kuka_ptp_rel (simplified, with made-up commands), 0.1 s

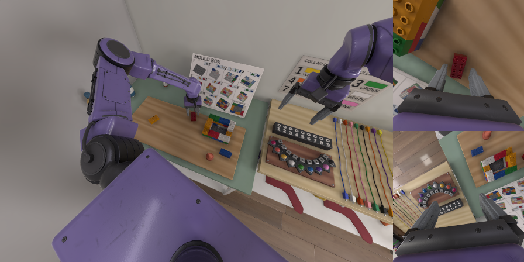R joints 135 10 49 77 114 93 -163, 538 -56 355, 0 0 -100, 0 100 0, 94. L joints 115 52 29 94 -58 -58 85, 497 376 57, 0 0 -100, -67 74 0, 52. Torso joints 761. Base. Head 38 59. Camera 103 42 703, 40 31 -86, 61 -79 0

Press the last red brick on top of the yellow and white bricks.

L: PTP_REL {A1 -0.89, A2 -0.43, A3 0.07, A4 -0.55, A5 -0.07, A6 0.73, A7 -0.45}
